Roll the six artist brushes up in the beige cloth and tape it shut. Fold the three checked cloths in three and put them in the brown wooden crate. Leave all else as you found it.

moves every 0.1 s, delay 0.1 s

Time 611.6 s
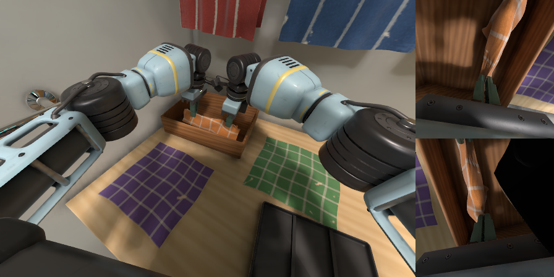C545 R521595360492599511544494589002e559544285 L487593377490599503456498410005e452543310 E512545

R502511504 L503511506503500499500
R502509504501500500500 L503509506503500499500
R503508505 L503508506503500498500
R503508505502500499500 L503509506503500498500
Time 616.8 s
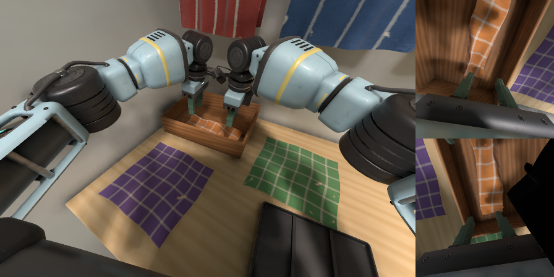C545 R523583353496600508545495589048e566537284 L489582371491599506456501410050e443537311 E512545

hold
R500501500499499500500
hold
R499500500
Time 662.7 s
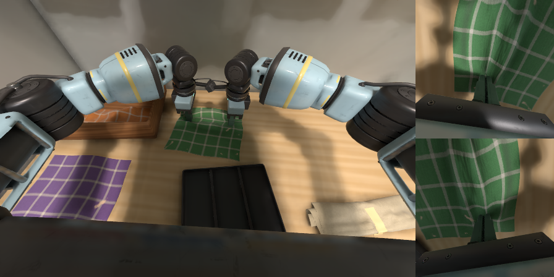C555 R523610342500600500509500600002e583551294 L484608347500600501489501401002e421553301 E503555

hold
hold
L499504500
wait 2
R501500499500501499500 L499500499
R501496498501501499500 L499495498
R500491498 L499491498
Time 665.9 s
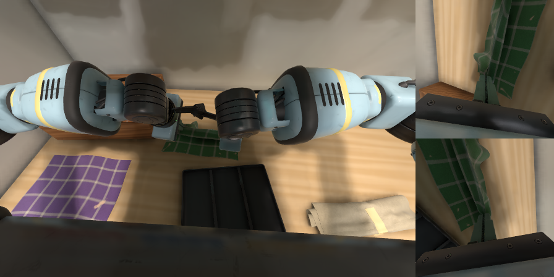C555 R518596317510586549516450585002e589542292 L478594325509587549484550415002e396549292 E503555

R498506492506500499500 L498506492506500499500
R498507492505500499500 L499507493505500499500
R498507492505500499500 L499507493505500499500
R499507492505500499500 L498506493506500499500
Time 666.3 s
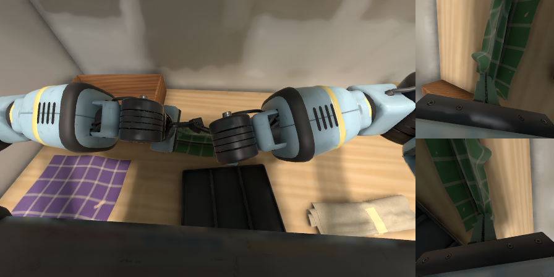C555 R517599314511582556515442580002e587544293 L478597321511582556485557419002e394552291 E503555

R499507493505500498500 L498506493506500499500e498504498
R499507494505500499500 L498508494504500499500
R498507494504500499500e493502502 L499508495504500500500
R499508495504500499500 L499508495504500500500
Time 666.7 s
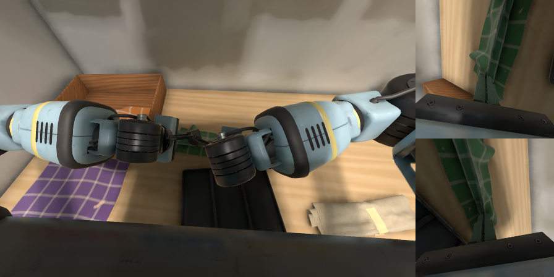C555 R517602311512577562514437576002e584546294 L477600319512578562485563424002e393554290 E503555

R499508495504500499500 L499507495504500499500
R499508495504500499500 L499508495504500499500
R499507495503500500500 L499507495504500499500
R500505497502500500500 L499504497
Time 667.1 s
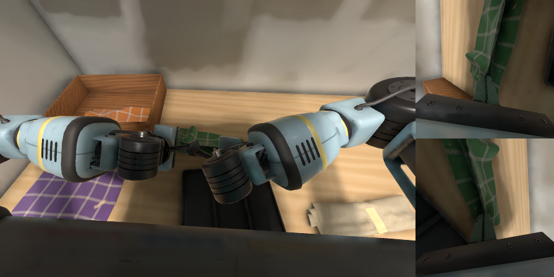C555 R516605309513574566514432572002e581549294 L477603317513574566486568428002e393558288 E503555

R500501499
hold
hold
R500500500 L499500499500498501500
R500500499 L497500497501496501500
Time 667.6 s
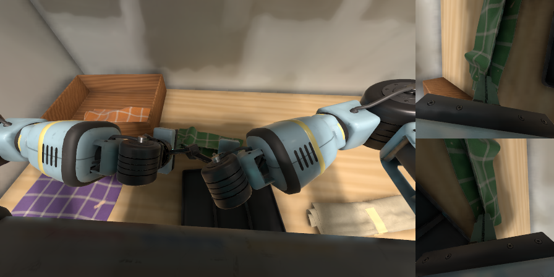C555 R516606309513573567514432572002e581549294 L476604316513574567487568428002e393558289 E503555

R501500499500501500500 L496500496501495500500
R501500499 L496500496501496500500
R501500499 L496500496501496500500
L496500496501496501500
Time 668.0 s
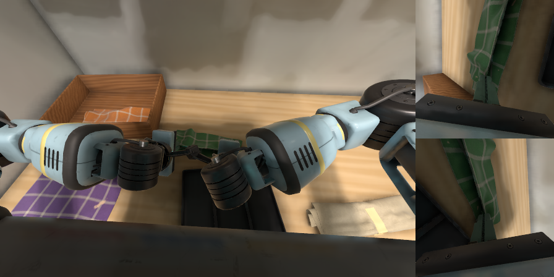C555 R516606308513573567514432572002e581549294 L475604315509573568490569428002e394559289 E503555

R501501499500501500500e497496501 L495500496501495501500
R501501498e497491502 L495500497501495501500
R502500499499501499500
hold
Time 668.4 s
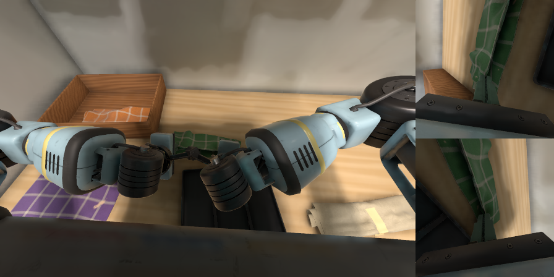C555 R516605308513573567515432572002e580547295 L474603313505572570495570428002e396561289 E503555

L498501500
hold
hold
R501500500 L499500501
R500500500500501499506 L500500501500499500510
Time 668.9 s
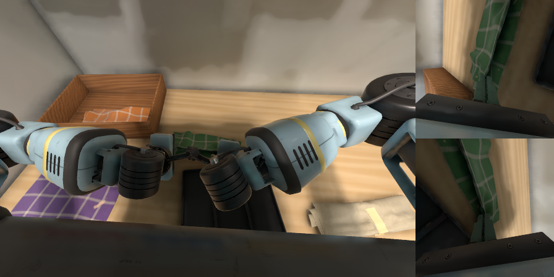C555 R516605308513573567515432572002e579547295 L474603313505572570495570428002e396561290 E503555

R500499502 L500499502500499500507
R500498503500501500509 L500498503500500500506
R501496503 L500496503
R501496503500500500507 L500496503500500500510
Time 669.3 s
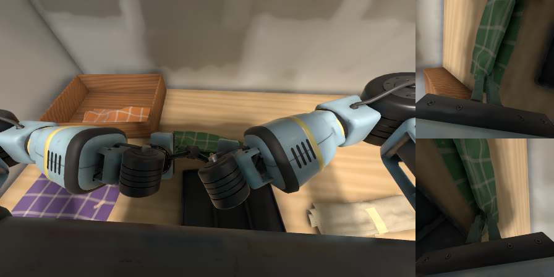C555 R516605308514573566515432572015e579546295 L474603314504572570495570428015e396560290 E503555

R501497503 L501496503
R500496502 L501496502
R500493498e498493500 L500494498
R499491494500500500503e496487501 L499491494500500500503
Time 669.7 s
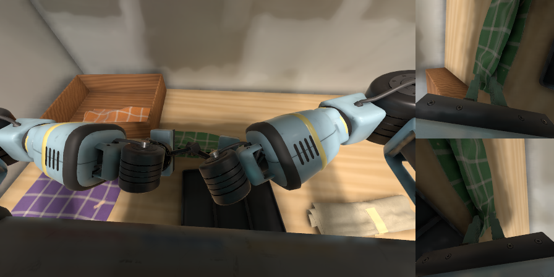C555 R516603309515573566515432572022e580544295 L474601315504572570495570428022e396559290 E503555

R498490493e493486501 L499489493
R498489493e494485501 L500489492
R499489492e493484500 L501490492
R499490493499500500503e496485500 L501490494499500501503
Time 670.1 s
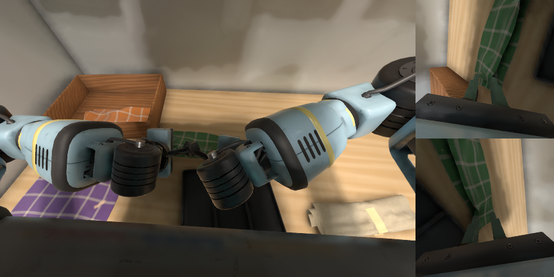C555 R516598306514573566515432572025e577538295 L474597311504572570495570428025e397557291 E503555

R500493499495499501500e505491498 L501494499494501501500
R501496504491498502500e517494497 L502497505490501501500
R502496508489498502500 L503498508488501501500
R502497508488497502503 L503499508487502501503
